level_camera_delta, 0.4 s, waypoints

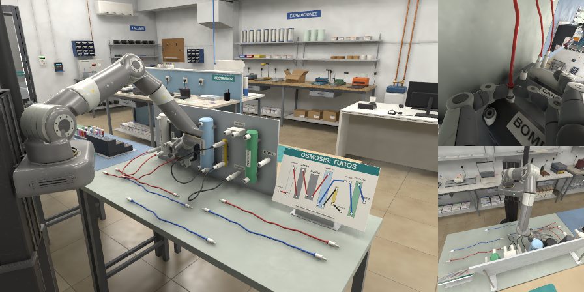R -223 560 1508, -35 64 68, -52 -74 43, 6, tips 0 -16 158, 30 94 176, 0 13 160, -30 106 171. Base. Camera 670, 0 31 95, 100 1 0

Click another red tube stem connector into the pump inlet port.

R510499510500500500494t500522485i500500500m500466473r500501499 B500500500
